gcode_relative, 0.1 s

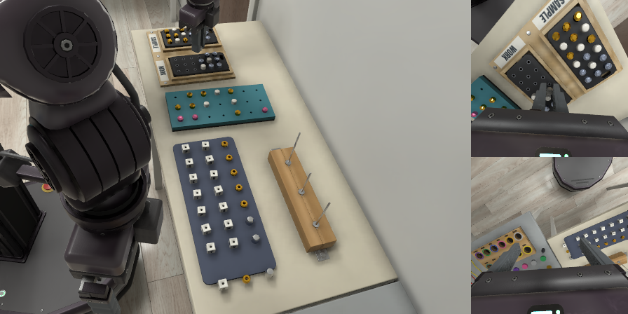R 406 -325 258, 0 0 -100, 0 100 0, 110. L 407 320 58, 0 0 -100, 40 92 0, 11. Base. Camera 496 -490 693, 4 60 -80, 99 8 12

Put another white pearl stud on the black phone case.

T1 G91 G1 X-0.3 Y-0.2 Z0.1
T2 G91 G1 X0.1 Y0.4 Z-7.8 A0.0 B0.0 C0.0 S0.4
